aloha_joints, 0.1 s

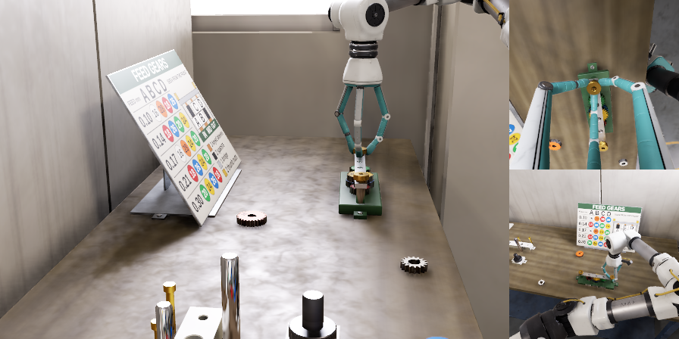R joints 62 133 -66 121 -72 78 74, 203 -530 967, 0 0 -100, -13 99 0, 22, tips 0 -17 199, 14 8 199, -16 9 199. Torso joints 295. Base. Camera 1200 429 1324, -57 -77 -28, -80 60 -1
[1.074, 2.318, -1.145, 2.108, -1.251, 1.360, 1.285, 0.12, 0.000, -0.017, 0.199, 0.014, 0.008, 0.199, -0.016, 0.009, 0.199, 0.295, 0.000, 0.000, 0.000]

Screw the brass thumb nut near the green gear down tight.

[1.058, 2.322, -1.139, 2.107, -1.242, 1.351, 1.367, 0.19, 0.000, 0.015, 0.186, -0.026, -0.014, 0.178, 0.021, -0.014, 0.179, 0.295, 0.000, 0.000, 0.000]
